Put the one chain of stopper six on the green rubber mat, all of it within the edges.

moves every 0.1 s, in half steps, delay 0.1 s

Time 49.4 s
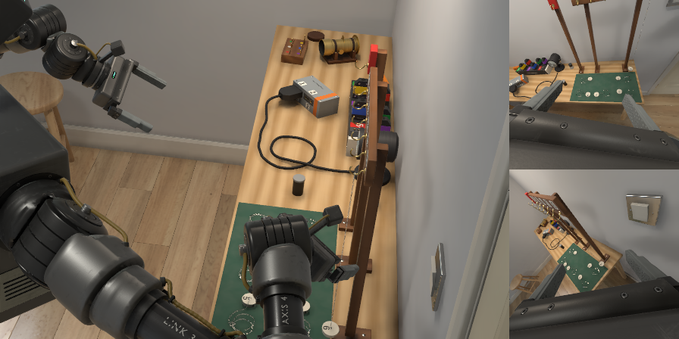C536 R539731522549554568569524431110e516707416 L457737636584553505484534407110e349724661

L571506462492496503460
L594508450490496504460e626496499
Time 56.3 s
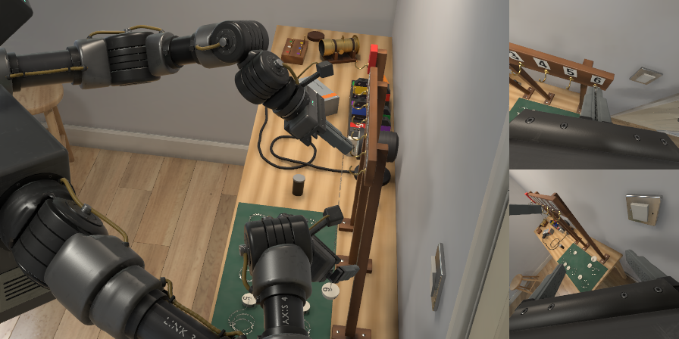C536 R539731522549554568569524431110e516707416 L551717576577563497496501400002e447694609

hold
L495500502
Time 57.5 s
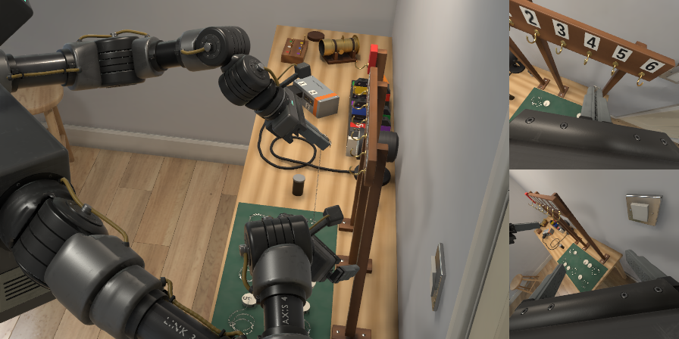C536 R539731522549554568569524431110e516707416 L542731599576564505507500400002e438704624

L480554581501486503500e468538532
L485554580499486502500
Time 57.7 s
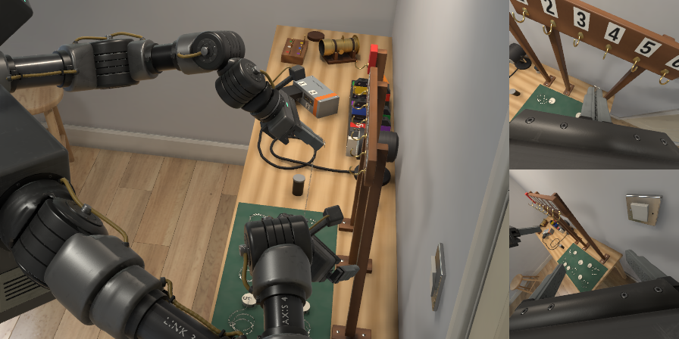C536 R539731522549554568569524431110e516707416 L540736606575565509511500401002e435707628

L490554578499486502500
L497554566499486502500
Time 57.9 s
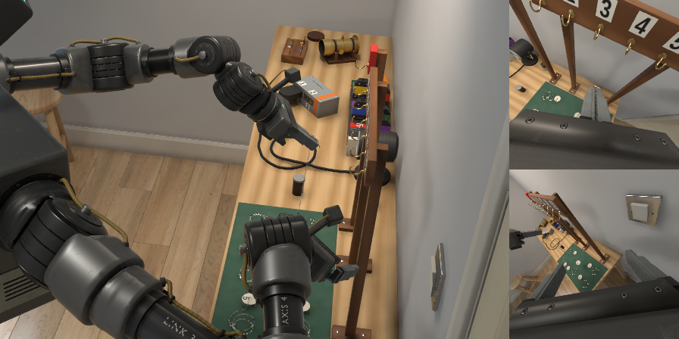C536 R539731522549554568569524431110e516707416 L539741614574566512516500401002e432711630

L500554548501486503500
L502552527499486502500
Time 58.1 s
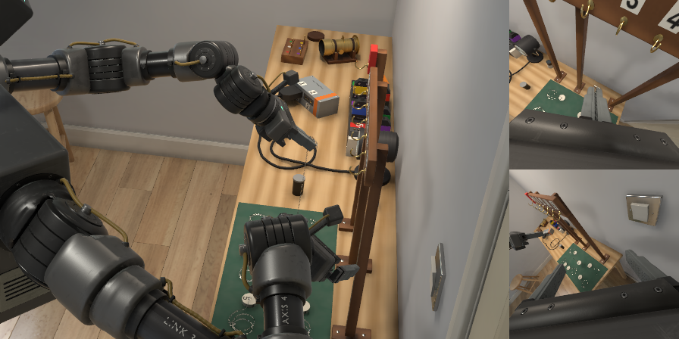C536 R539731522549554568569524431110e516707416 L539747620573566515520500402002e430713632

L500552515499486502500
L502556522499488502500
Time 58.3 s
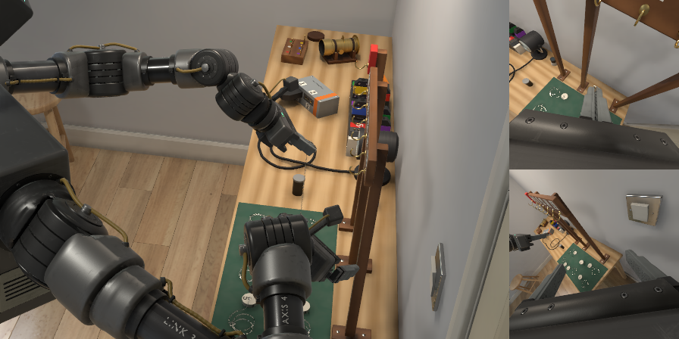C536 R539731522549554568569524431110e516707416 L539752623572567518525500403002e430715632

L502562538499486502500
L504562553499486502500
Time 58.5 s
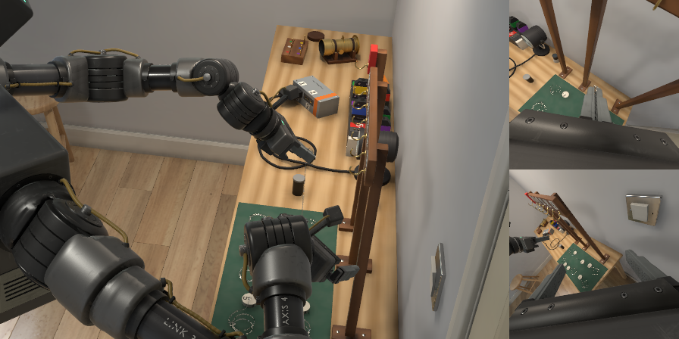C536 R539731522549554568569524431110e516707416 L540757625571568521529500404002e430717631

L504558553500488500500
L504538538500492500500
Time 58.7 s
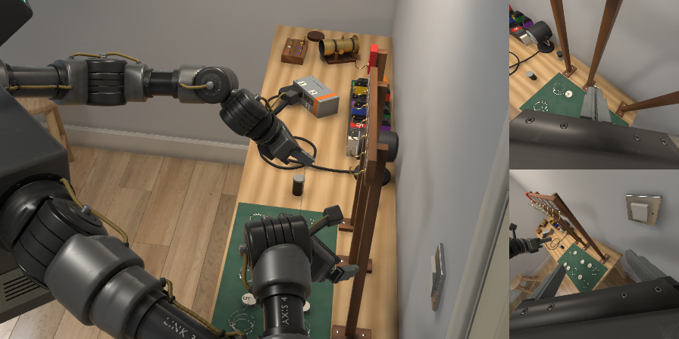C536 R539731522549554568569524431110e516707416 L540763630569568524533500406002e430719630

hold
L500500500
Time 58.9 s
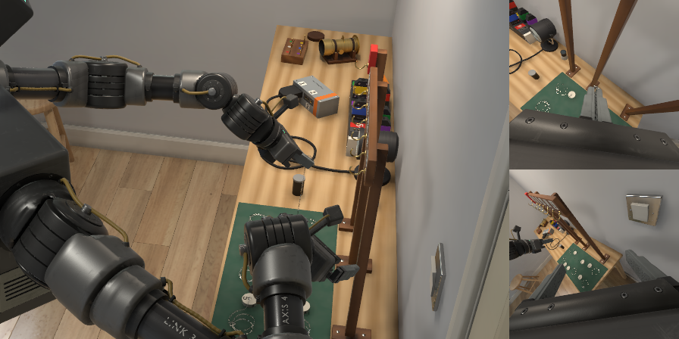C536 R539731522549554568569524431110e516707416 L540767634568568526536500407002e429721630

hold
hold
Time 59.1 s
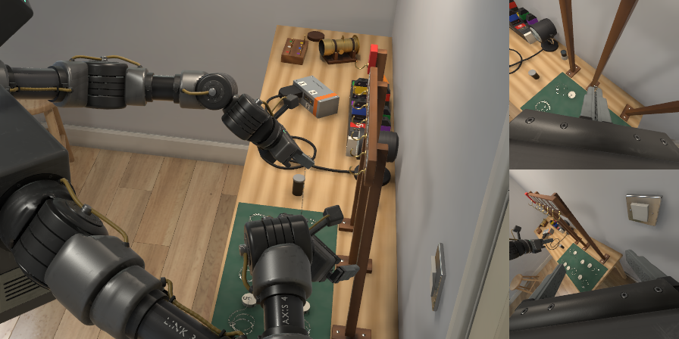C536 R539731522549554568569524431110e516707416 L540767633568568526536500407002e430720629

hold
hold
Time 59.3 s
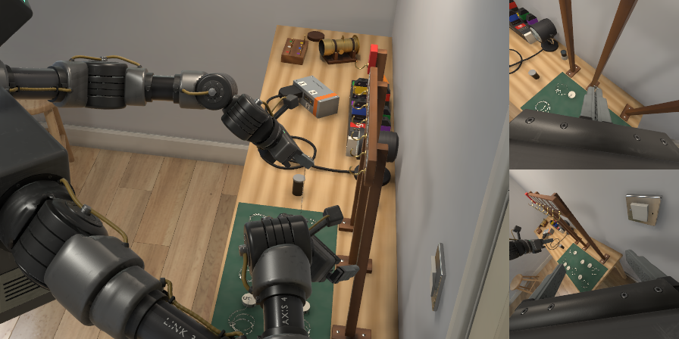C536 R539731522549554568569524431110e516707416 L540767633568568526536500407002e430721629

hold
R498502499 L500502500
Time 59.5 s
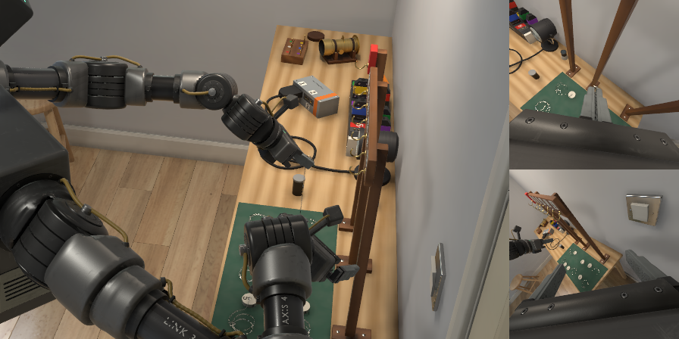C536 R539731522549554568569524431110e516707416 L540767633568568526536500407002e430721629

R498512499e500512500 L500512500e501514498
R500524500e500526500 L500526500e501528498
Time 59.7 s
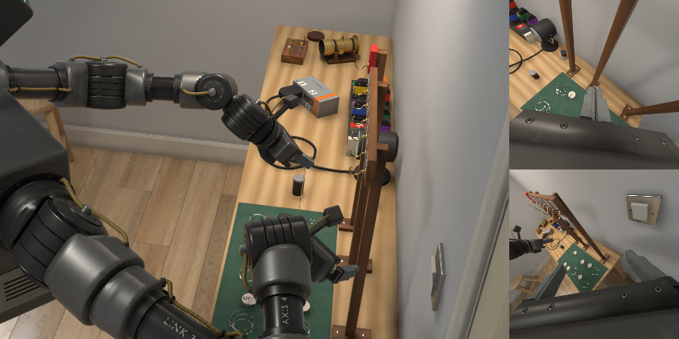C536 R539732522549554568569524431110e516707416 L540767633568568526536500407002e430721629

R500538500e500540500 L500540500e500542500
R502548501e498546499 L500548500e500548500
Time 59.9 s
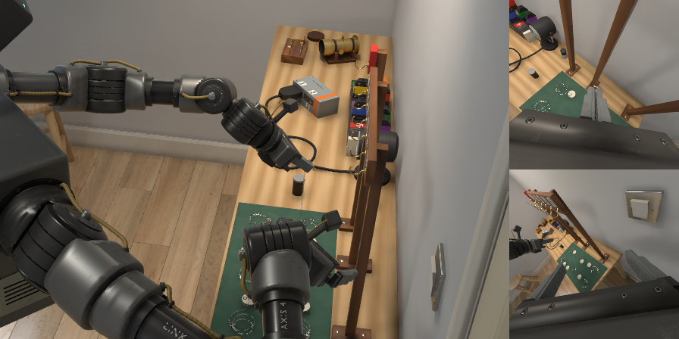C536 R539734522549554568569524431110e516709416 L540770633568568526536500407002e430723629

R500558500e495552496 L500558500e498552499
R500558500e495552496 L498558499e499552497
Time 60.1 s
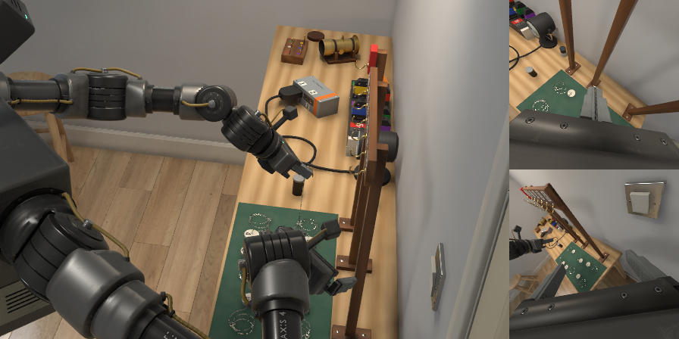C536 R539739522549554568569524431110e516714416 L540775633568568526536500407002e430727629

R500548500e499546497 L498548499e501546498
R500544500e500544500 L498544499e500544500
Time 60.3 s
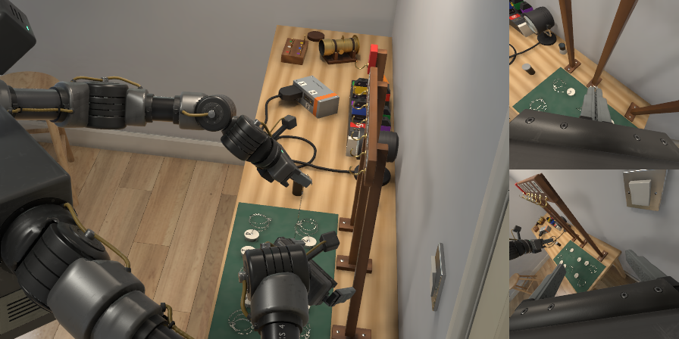C536 R539745522549554568569524431110e516719416 L540781633568568526536500407002e429732629

R500544500e500544500 L499544502e500544500
R498544499e500544500 L499546502e500546500
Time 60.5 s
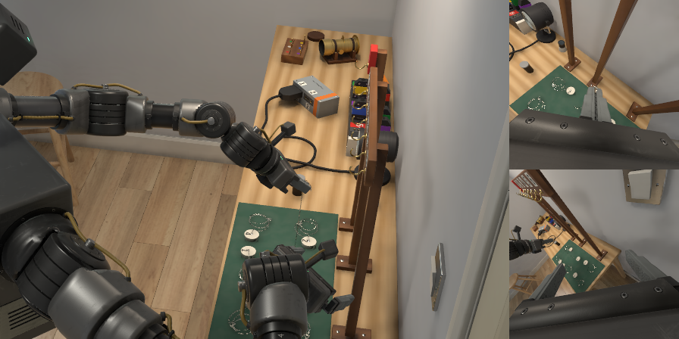C536 R539749522549554568569524431110e516723416 L540785633568568526536500407002e429737629

R500546500e500546500 L500546500e500546500
R500544500e502546501 L500542500e500546500
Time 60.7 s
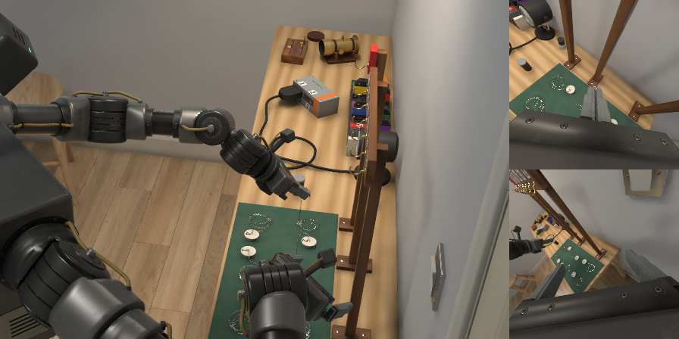C536 R539754522549554568569524431110e516727415 L540789633568568526536500407002e429741629

R500546500e502546501 L500544500e500546500
R497548501e500548500 L500548500e500548500
